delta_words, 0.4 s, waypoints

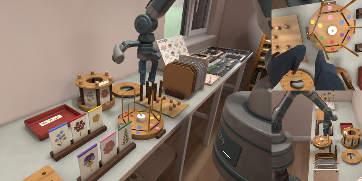R 43 312 760, 0 100 -1, -90 0 -44, 27. Base. Camera 496, 1 43 90, 100 -2 0

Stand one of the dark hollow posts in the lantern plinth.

R right 22 down 21 away 78 cw 13 B500500500
